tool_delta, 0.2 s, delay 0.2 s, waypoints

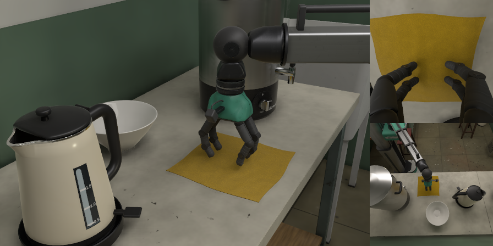R 87 453 766, 0 100 0, -84 0 53, 56, tips 18 -36 147, 18 36 147, -18 36 147, -18 -36 147. Camera 479, -1 44 90, 100 3 0

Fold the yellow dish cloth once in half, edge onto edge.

R497497500500500500501i500501500m500501500r500499500
